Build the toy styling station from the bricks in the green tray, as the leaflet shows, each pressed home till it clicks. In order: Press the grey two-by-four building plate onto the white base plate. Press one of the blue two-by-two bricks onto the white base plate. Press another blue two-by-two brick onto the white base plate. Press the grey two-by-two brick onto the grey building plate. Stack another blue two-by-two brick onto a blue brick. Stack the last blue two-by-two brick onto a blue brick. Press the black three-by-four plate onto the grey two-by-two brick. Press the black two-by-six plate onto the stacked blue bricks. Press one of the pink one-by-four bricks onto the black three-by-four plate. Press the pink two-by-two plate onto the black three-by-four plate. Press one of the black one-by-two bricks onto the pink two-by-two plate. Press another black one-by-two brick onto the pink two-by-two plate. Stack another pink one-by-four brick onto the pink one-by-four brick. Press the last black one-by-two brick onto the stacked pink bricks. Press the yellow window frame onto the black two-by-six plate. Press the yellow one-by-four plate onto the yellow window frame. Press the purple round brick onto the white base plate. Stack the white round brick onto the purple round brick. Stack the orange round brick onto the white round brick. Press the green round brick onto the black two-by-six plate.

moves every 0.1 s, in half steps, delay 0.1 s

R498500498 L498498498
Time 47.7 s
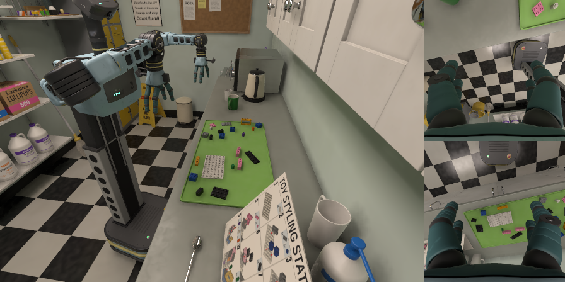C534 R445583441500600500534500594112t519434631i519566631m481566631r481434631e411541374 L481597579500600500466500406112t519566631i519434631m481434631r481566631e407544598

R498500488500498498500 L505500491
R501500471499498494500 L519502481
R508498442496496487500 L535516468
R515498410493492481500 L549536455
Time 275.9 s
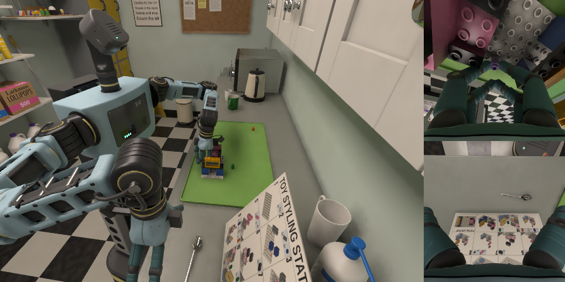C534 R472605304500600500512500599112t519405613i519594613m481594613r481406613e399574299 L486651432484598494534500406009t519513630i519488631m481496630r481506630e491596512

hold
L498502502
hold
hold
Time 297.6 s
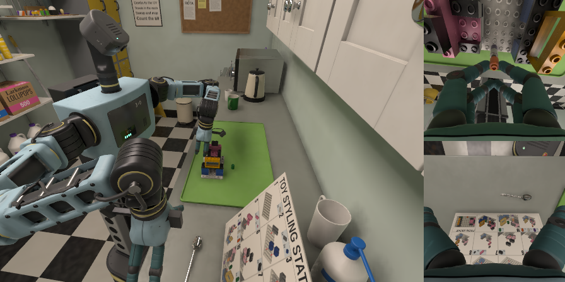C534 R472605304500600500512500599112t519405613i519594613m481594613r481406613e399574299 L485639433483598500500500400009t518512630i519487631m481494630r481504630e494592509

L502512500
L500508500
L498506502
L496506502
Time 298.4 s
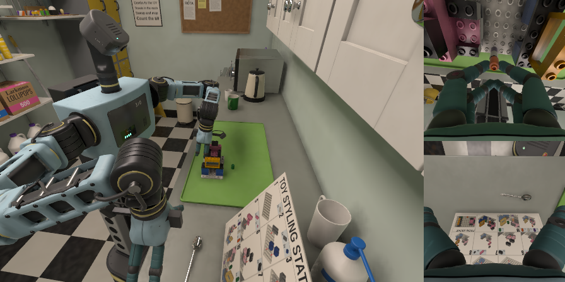C534 R472605304500600500512500599112t519405613i519594613m481594613r481406613e399574299 L485641433483599501500501400009t518512630i519487631m481494630r481504630e494593509

hold
hold
L498502504498500500500
L498496502496500500500
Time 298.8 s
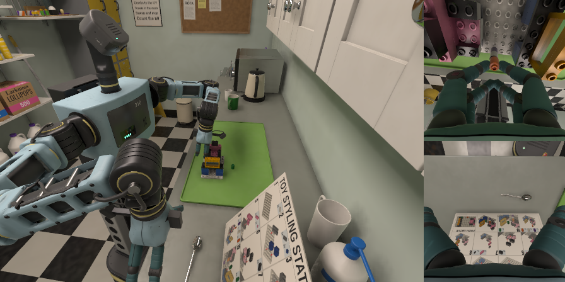C534 R472605304500600500512500599112t519405613i519594613m481594613r481406613e399574299 L485641433483599501500501400009t518512630i519487631m481494630r481504630e494593509

hold
L498498502
L498500502
L498504502
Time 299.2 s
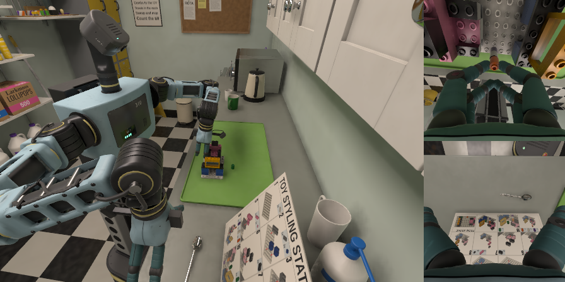C534 R472605304500600500512500599112t519405613i519594613m481594613r481406613e399574299 L485641433483599499500499400009t518512630i519487631m481494630r481504630e494592510

hold
L498506504
L498508504
hold
L498508504
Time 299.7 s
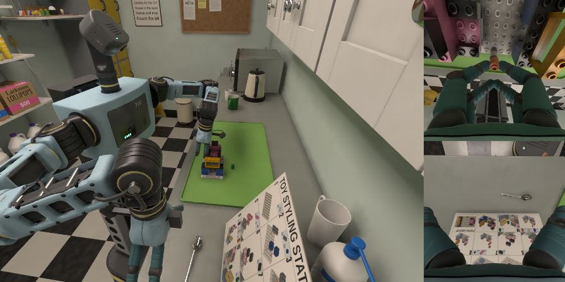C534 R472605304500600500512500599112t519405613i519594613m481594613r481406613e399574299 L485641433484599499500499400009t518512630i519487631m481494630r481504630e493592510

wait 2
L498502504
L498496504
L498496504498500502500
L498498502
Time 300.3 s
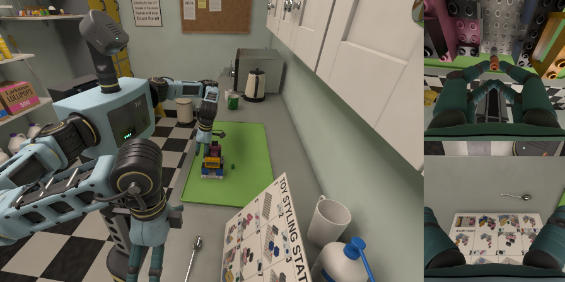C534 R472605304500600500512500599112t519405613i519594613m481594613r481406613e399574299 L485641433484599499500499400009t518513630i519487631m481494630r481504630e493592510

L498500502
L496504502
hold
L498504502
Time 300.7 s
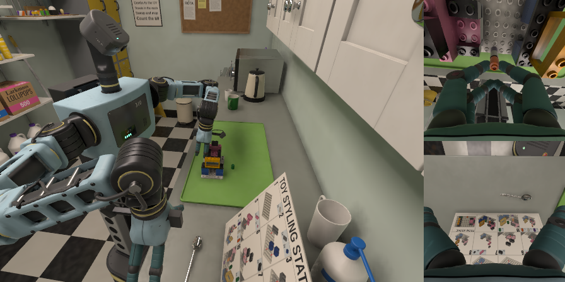C534 R472605304500600500512500599112t519405613i519594613m481594613r481406613e399574299 L485641433483599498500498400009t518513630i519487631m481494630r481504630e493593511

L498506502
L498506504
L498506504
hold
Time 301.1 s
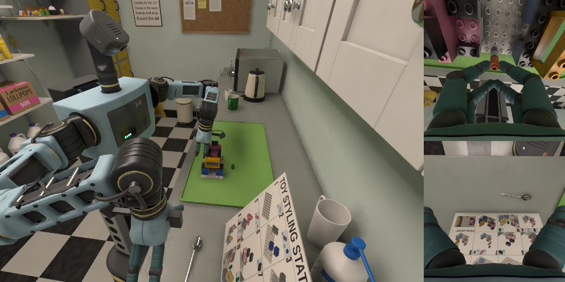C534 R472605304500600500512500599112t519405613i519594613m481594613r481406613e399574299 L485642433483599498500498400009t518513630i519487631m481494630r481504630e493593511

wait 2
L498504502
L498506502
hold
L498508502
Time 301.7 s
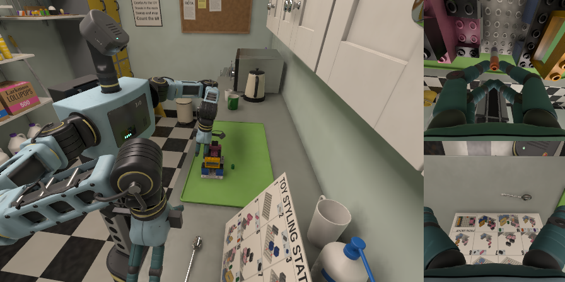C534 R472605304500600500512500599112t519405613i519594613m481594613r481406613e399574299 L485642433483599498500498400009t518513630i519487631m481494630r481504630e493593511

hold
hold
hold
L498502502t500491496i500516493m500513493r500487493
L498500502t500499500i500499500m500501500r500501500
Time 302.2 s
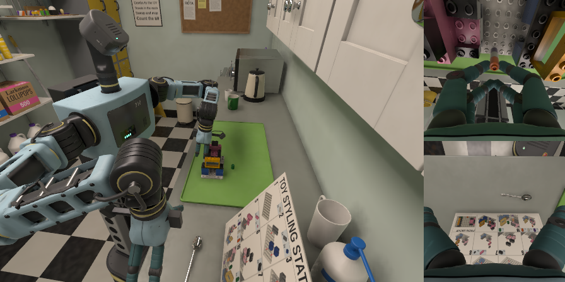C534 R472605304500600500512500599112t519405613i519594613m481594613r481406613e399574299 L485642433484599498500498400010t518513630i519487631m481494630r481505630e493593511

Lt500502500i500498500m500498500r500502500
L498496502t500504500i500496500m500496500r500504500
L502478502t500509500i500491500m500487500r500513500
L510454501500498500500t500511500i500491500m500487500r500513500
L545438493502494500500t500505501i500495500r500512501
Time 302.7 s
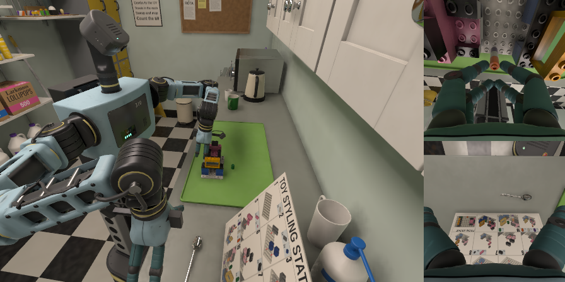C534 R472605304500600500512500599112t519405613i519594613m481594613r481406613e399574299 L485641433483599498500498400018t518517631i519483631m481490630r481509630e493593511

L581438485502488500500i500499500
L622460477502482502500t500498500
L640492476502478502500
L634532478502478500500
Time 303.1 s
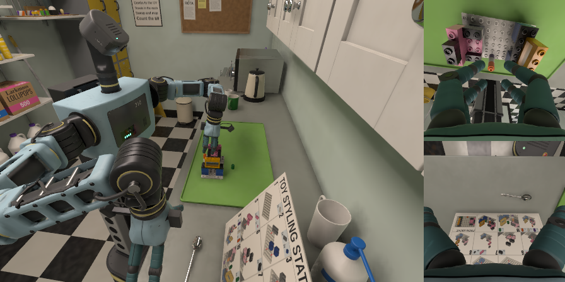C534 R472605304500600500512500599112t519405613i519594613m481594613r481406613e399574299 L500631430482598498507499400028t518522631i519478631m481479631r481521631e496590505

L607562484500482498500
L567570490
L534562498500494496500
L512540501
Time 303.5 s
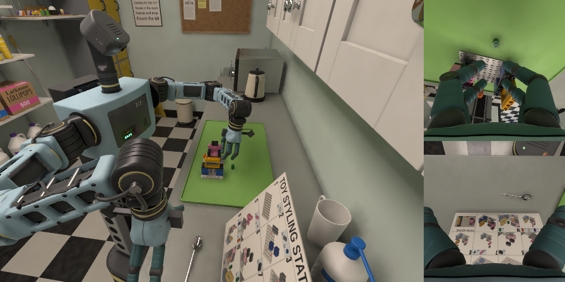C534 R472605304500600500512500599112t519405613i519594613m481594613r481406613e399574299 L516639427481598497516500401028t518522631i519478631m481479631r481521631e498592500

L502520502
hold
hold
hold
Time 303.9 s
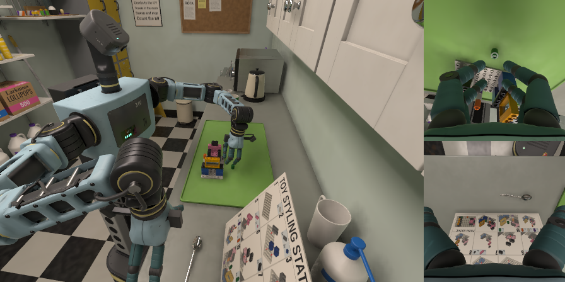C534 R472605304500600500512500599112t519405613i519594613m481594613r481406613e399574299 L518644427483598497517500402028t518522631i519478631m481479631r481521631e498594500

hold
hold
L498500502
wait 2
L498508502
L496518502
L496532502
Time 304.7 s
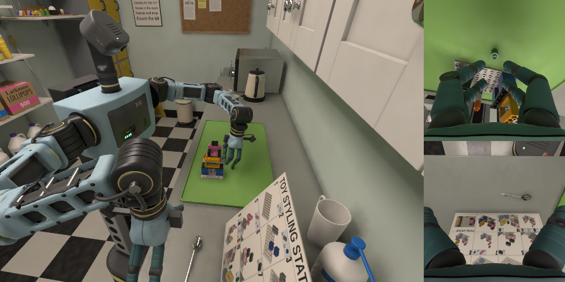C534 R472605304500600500512500599112t519405613i519594613m481594613r481406613e399574299 L518645427483598497517500402028t518522631i519478631m481479631r481521631e498594500

L496538502
L498538502
L498530502
L498518502
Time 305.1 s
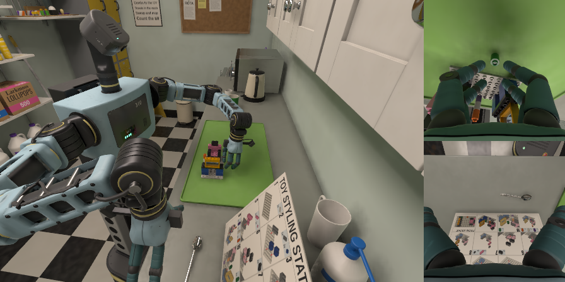C534 R472605304500600500512500599112t519405613i519594613m481594613r481406613e399574299 L517651427482598497517500402028t518522631i519478631m481479631r481521631e497596500

L498508502
hold
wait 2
Lt500495500i500505500m500504500r500495500
hold
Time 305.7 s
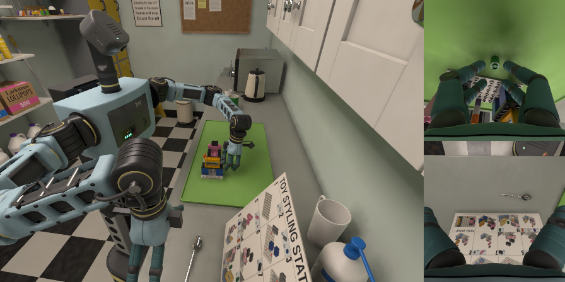C534 R472605304500600500512500599112t519405613i519594613m481594613r481406613e399574299 L517653427483598497517500402028t518522631i519478631m481479631r481521631e497597500

Li500505500r500495500
Lt500495500i500505500m500504501r500495500
Lt500496500i500505500m500504501r500495500
Lt500496500i500505500m500504500r500495500
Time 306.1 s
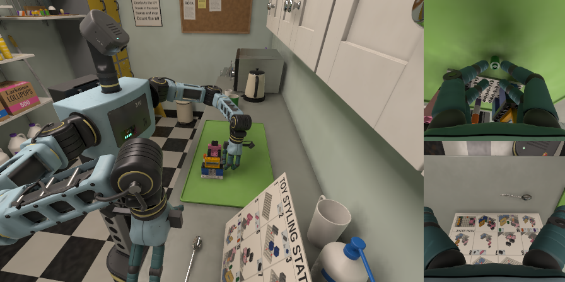C534 R472605304500600500512500599112t519405613i519594613m481594613r481406613e399574299 L517653427483598497517500402017t518516631i519483631m481483631r481516631e497597500

Lt501500500i500501500m500505500r500495500
Lm500506500r500495500
Lr500495500
Lm500505500r500495500
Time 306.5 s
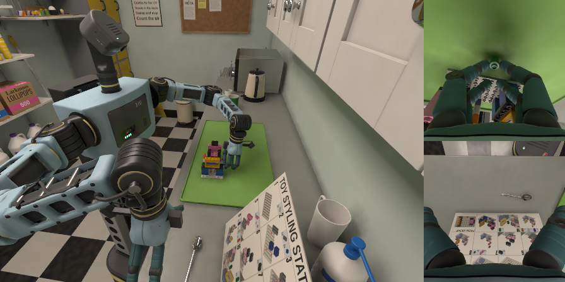C534 R472605304500600500512500599112t519405613i519594613m481594613r481406613e399574299 L517653427483598497517500402014t519515631i519485632m481488631r481510631e497597500

Lt499500500m500505500r500495500
Lt499496499i500506498m500505498r500495498
Lt499489496i500517493m500515492r500486492
Lt500483492i500526487m500524485r500477485
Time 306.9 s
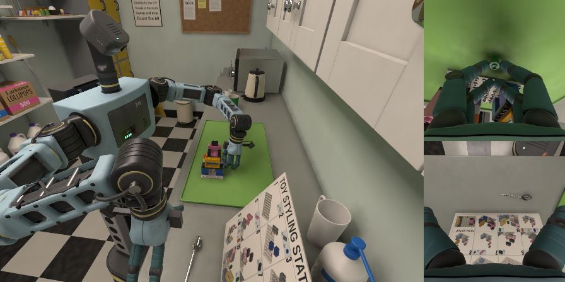C534 R472605304500600500512500599112t519405613i519594613m481594613r481406613e399574299 L517653427483598497517500402013t518515631i519486631m481493631r481506631e497597500

L498490502t500482491i500528485m500526484r500475483
L498472502t500482491m500525484r500475484
L498442502i500528484
L496408500500502500500e508460498
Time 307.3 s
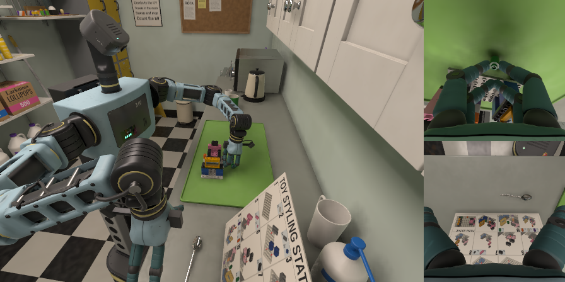C534 R472605304500600500512500599112t519405613i519594613m481594613r481406613e399574299 L517650427483598497518500402009t518513630i519487631m481494630r481504630e497596500

L480382497500508500500
L456364493500516500500
L420372489500530500500
L385392483500542500500e509454486
